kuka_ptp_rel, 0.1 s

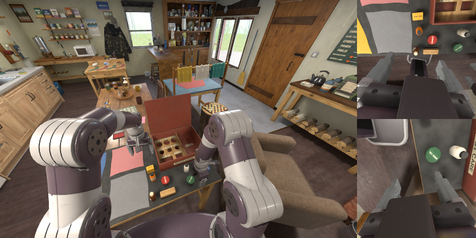R joints -5 16 27 125 0 13 -98, 327 -164 199, -1 0 -100, 97 22 -1, 76. L joints -9 18 5 105 0 52 9, 433 132 357, 0 0 -100, 0 -100 0, 94. Torso joints 811. Base. Camera 27 -11 898, 77 -10 -63, -13 -99 0

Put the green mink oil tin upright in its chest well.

R: PTP_REL {A1 -0.35, A2 2.54, A3 0.67, A4 -2.08, A5 0.03, A6 -1.15, A7 0.32}
L: PTP_REL {A1 -0.01, A2 -0.07, A3 0.01, A4 0.07, A5 0.00, A6 -0.03, A7 0.01}
